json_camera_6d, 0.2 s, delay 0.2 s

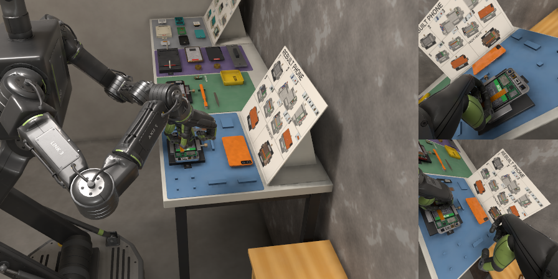R -30 14 1267, 1 83 56, 79 -36 50, 25, tips 17 19 107, 17 74 108, 6 43 74, -10 41 66, -22 40 59. L -91 16 1485, 4 83 56, -99 11 -9, 0, tips 18 -39 103, 20 -50 104, 7 -44 67, -10 -42 59, -21 -41 54. Base. Camera 868, -1 -83 -56
{"right": {"position": [-0.030, 0.014, 1.267], "rotation": [-0.618, -0.437, 0.654, 0.786, -0.357, 0.504], "gripper": 0.025, "thumb": [0.017, 0.019, 0.107], "index": [0.017, 0.074, 0.108], "middle": [0.006, 0.043, 0.074], "ring": [-0.010, 0.041, 0.066], "little": [-0.022, 0.040, 0.059]}, "left": {"position": [-0.091, 0.016, 1.485], "rotation": [0.137, 0.547, -0.826, -0.990, 0.108, -0.092], "gripper": 0.000, "thumb": [0.018, -0.039, 0.103], "index": [0.020, -0.050, 0.104], "middle": [0.007, -0.044, 0.067], "ring": [-0.010, -0.042, 0.059], "little": [-0.021, -0.041, 0.054]}, "base": [0.000, 0.000, 0.000]}

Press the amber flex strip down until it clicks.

{"right": {"position": [-0.028, 0.015, 1.268], "rotation": [-0.618, -0.438, 0.653, 0.786, -0.356, 0.505], "gripper": 0.025, "thumb": [0.016, 0.019, 0.107], "index": [0.017, 0.074, 0.108], "middle": [0.006, 0.043, 0.074], "ring": [-0.010, 0.041, 0.066], "little": [-0.021, 0.040, 0.058]}, "left": {"position": [-0.091, 0.014, 1.483], "rotation": [0.135, 0.558, -0.819, -0.991, 0.091, -0.102], "gripper": 0.000, "thumb": [0.018, -0.045, 0.103], "index": [0.021, -0.046, 0.104], "middle": [0.007, -0.044, 0.064], "ring": [-0.010, -0.043, 0.056], "little": [-0.022, -0.041, 0.051]}, "base": [0.000, 0.000, 0.000]}
